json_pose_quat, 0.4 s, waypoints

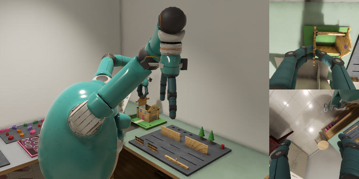R 307 -437 525, 0 0 -100, 0 100 0, 126, tips 0 -75 146, 12 74 147, -12 74 147. L 277 731 170, -3 4 -100, 62 -78 -5, 0, tips 0 9 145, 12 -8 146, -12 -8 146. Base. Camera 200 -1184 789, 1 96 -28, 100 -1 0
{"right": {"position": [0.307, -0.437, 0.525], "rotation": [0.002, 0.000, 1.000, 0.000], "gripper": 0.126, "thumb": [0.000, -0.075, 0.146], "index": [0.012, 0.074, 0.147], "middle": [-0.012, 0.074, 0.147]}, "left": {"position": [0.277, 0.731, 0.170], "rotation": [0.023, -0.944, -0.328, 0.009], "gripper": 0.000, "thumb": [0.000, 0.009, 0.145], "index": [0.012, -0.008, 0.146], "middle": [-0.012, -0.008, 0.146]}, "base": [0.000, 0.000, 0.000]}

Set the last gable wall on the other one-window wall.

{"left": {"position": [0.277, 0.731, 0.163], "rotation": [0.024, -0.944, -0.328, 0.009], "thumb": [0.000, -0.001, 0.140], "index": [0.012, 0.000, 0.142], "middle": [-0.012, 0.002, 0.141]}}
